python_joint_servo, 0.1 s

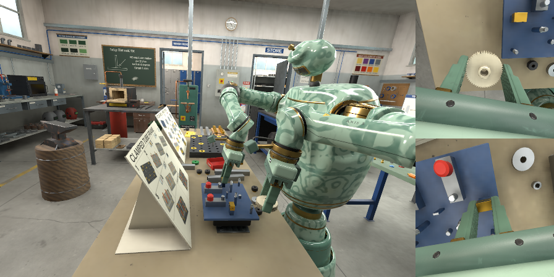R joints 111 -7 -110 91 -114 82 -105, 427 99 933, 20 1 -98, -1 -100 -1, 21. L joints 110 84 -99 140 116 -99 71, 360 322 987, 18 -4 -98, -26 -97 -1, 51. Torso joints 302. Base. Camera 557 733 1264, -9 -96 -27, -100 8 5
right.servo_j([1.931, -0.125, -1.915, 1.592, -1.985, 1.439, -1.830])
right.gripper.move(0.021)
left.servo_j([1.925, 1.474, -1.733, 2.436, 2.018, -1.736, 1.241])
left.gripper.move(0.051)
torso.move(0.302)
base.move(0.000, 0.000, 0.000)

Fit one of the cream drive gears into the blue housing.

right.servo_j([1.929, -0.125, -1.917, 1.594, -1.987, 1.439, -1.820])
right.gripper.move(0.036)
left.servo_j([1.926, 1.474, -1.733, 2.436, 2.019, -1.737, 1.242])
left.gripper.move(0.041)
